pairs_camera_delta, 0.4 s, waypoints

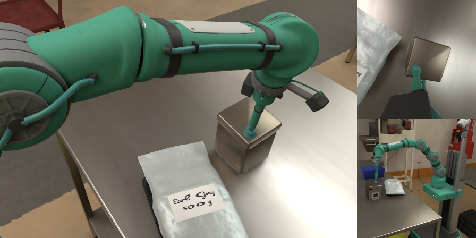R 170 37 751, 2 50 87, 49 -76 42, 0. Camera 1543, 2 -72 -69

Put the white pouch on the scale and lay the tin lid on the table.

position x=+2 y=-22 z=-22 rotation rx=+0.3 ry=+0.0 rz=+0.0
